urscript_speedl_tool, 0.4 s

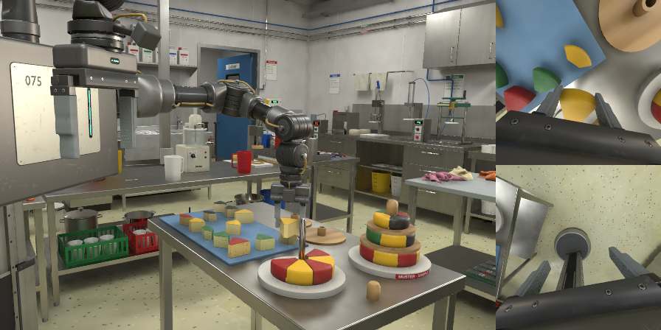R -192 56 523, 0 100 0, -29 0 -96, 110. L 129 350 1127, 0 100 1, 97 1 -26, 59. Base. Camera 439, 0 15 99, 100 -2 0

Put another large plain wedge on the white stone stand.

speedl(in_tool([0.000, 0.000, 0.000, 0.00, 0.00, 0.00]), a=5) # right
rq_move(0) # right
speedl(in_tool([-0.142, 0.100, 0.002, 0.00, -0.01, -0.11]), a=5) # left
rq_move(128) # left
set_base([0.000, 0.000, 0.000])
